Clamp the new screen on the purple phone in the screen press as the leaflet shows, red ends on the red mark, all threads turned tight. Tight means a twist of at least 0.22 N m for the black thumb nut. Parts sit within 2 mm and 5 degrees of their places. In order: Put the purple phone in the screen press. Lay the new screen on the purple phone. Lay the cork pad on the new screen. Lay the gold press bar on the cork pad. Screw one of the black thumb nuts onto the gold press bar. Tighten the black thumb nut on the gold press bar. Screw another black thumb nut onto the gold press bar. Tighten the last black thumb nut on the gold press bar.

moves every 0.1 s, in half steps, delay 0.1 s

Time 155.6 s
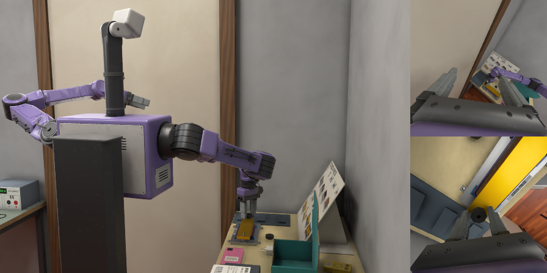C508 R544650676500600500425500433041e546575594 L434529706591532524532480407094e315525647

R500500500500334500500
R500500500500332500500
R501500499500332500500e504484504
R501498499500332500500
R501500499500332500500
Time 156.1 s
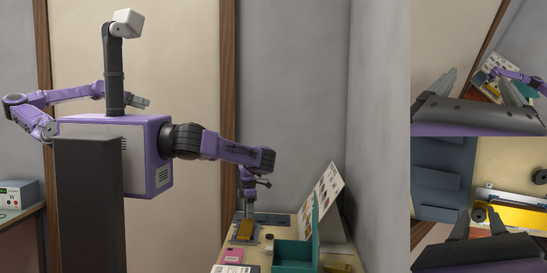C508 R544650676500600500516500401041e547571595 L434529706591532524532480407094e315525647

R500498500500332500500
R500500500500332500500
R500500500500332500500
R500500500500334500500e501488501
R500500500500334500500
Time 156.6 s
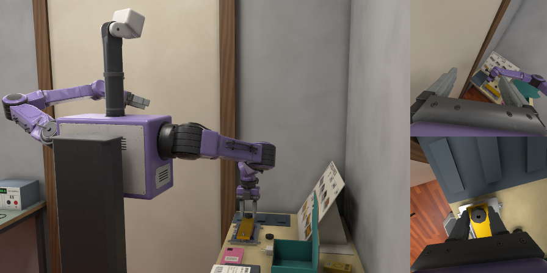C508 R545650676500600500599500483041e548567597 L434529706591532524532480407094e315525647

R500500500501334501500
R500498500501332501500
R500500500500332500500
R500498500500332500500
R500500500500332500500
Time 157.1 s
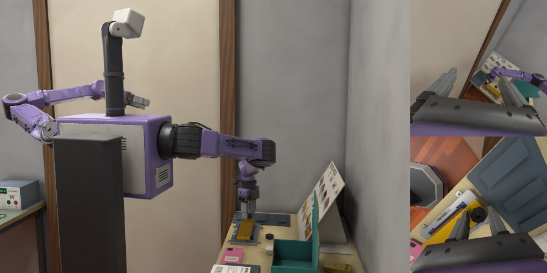C508 R545650676500600500559500581041e548564597 L434529706591532524532480407094e315525647

R500500500500332500500e500490503
R500500500500332500500
R500500500500336500500
R500500500500358500500
R500500500500388500500
